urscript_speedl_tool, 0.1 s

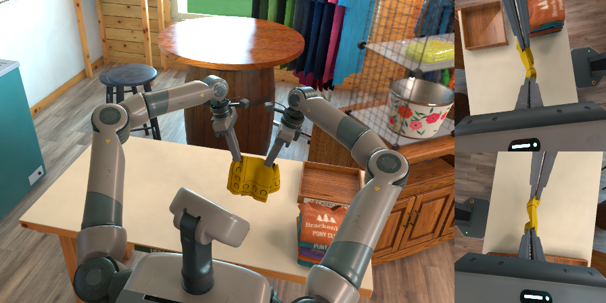R 160 798 1154, -31 95 7, 23 0 97, 3. L 52 798 1179, 31 95 -7, -23 0 -97, 3. Base. Camera 1045, 1 55 83, 100 -2 0

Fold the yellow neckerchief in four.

speedl(in_tool([0.003, 0.002, 0.002, 0.00, 0.00, 0.00]), a=5) # right
rq_move(243) # right
speedl(in_tool([0.000, 0.000, 0.000, 0.00, 0.00, 0.00]), a=5) # left
rq_move(255) # left
set_base([-0.152, 0.279, 0.01])
